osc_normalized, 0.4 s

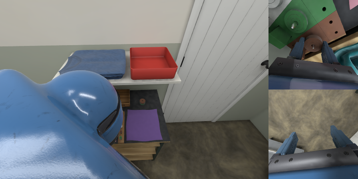R 516 -396 -7, 0 0 -100, 0 100 0, 94. L 160 787 53, -2 17 -98, -99 -12 0, 49. Head 52 46. Camera 80 63 776, 43 55 -72, 78 -62 0

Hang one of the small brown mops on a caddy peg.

[0.000, 0.000, 0.000, 0.000, 0.000, 0.000, -1.00, 0.001, 0.000, -0.082, 0.000, 0.000, 0.000, 0.05, 0.000, 0.000]
